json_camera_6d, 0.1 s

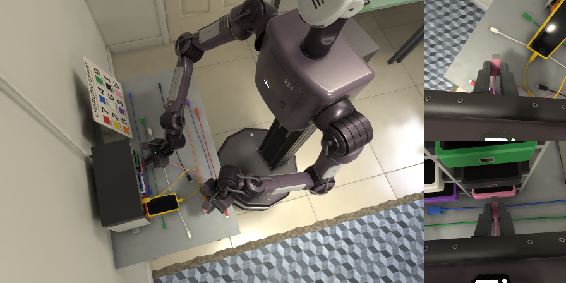R -272 88 1254, -62 43 65, -27 -90 34, 10. L -16 240 1072, -33 61 72, -71 -66 23, 14. Base. Camera 1255, 4 -37 -93
{"right": {"position": [-0.272, 0.088, 1.254], "rotation": [-0.734, -0.035, -0.678, -0.268, -0.903, 0.337], "gripper": 0.010}, "left": {"position": [-0.016, 0.240, 1.072], "rotation": [-0.618, 0.439, -0.653, -0.714, -0.660, 0.232], "gripper": 0.014}, "base": [0.000, 0.000, 0.000]}

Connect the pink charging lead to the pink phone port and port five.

{"right": {"position": [-0.279, 0.089, 1.253], "rotation": [-0.734, -0.036, -0.678, -0.268, -0.902, 0.338], "gripper": 0.000}, "left": {"position": [-0.016, 0.240, 1.072], "rotation": [-0.618, 0.439, -0.652, -0.714, -0.660, 0.232], "gripper": 0.008}, "base": [0.000, 0.000, 0.000]}
